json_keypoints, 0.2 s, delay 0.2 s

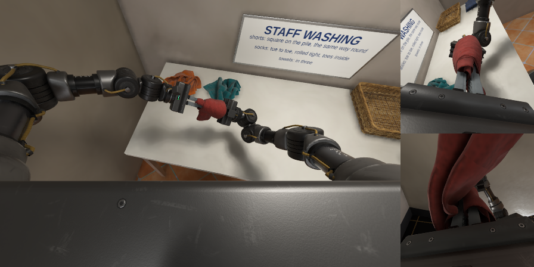R 506 -33 297, -1 89 45, -75 29 -60, 6. L 507 -7 310, 1 -89 -45, -75 29 -59, 6. Base. Head 0 63. Camera 113 0 818, 45 0 -89, 0 -100 0
{"right": {"points": [507.5, -139.9, 243.1, 516.4, -36.7, 305.1, 496.6, -28.9, 289.3]}, "left": {"points": [506.0, 100.0, 363.9, 496.8, -3.3, 302.0, 516.5, -11.0, 317.5]}, "base": [0.0, 0.0, 0.000], "head": [0.000, 1.099]}

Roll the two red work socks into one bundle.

{"right": {"points": [506.1, -149.9, 265.3, 517.0, -38.0, 309.3, 495.3, -33.2, 294.3]}, "left": {"points": [505.0, 106.9, 346.5, 496.0, -5.1, 302.4, 516.8, -9.6, 317.1]}, "head": [-0.002, 1.098]}
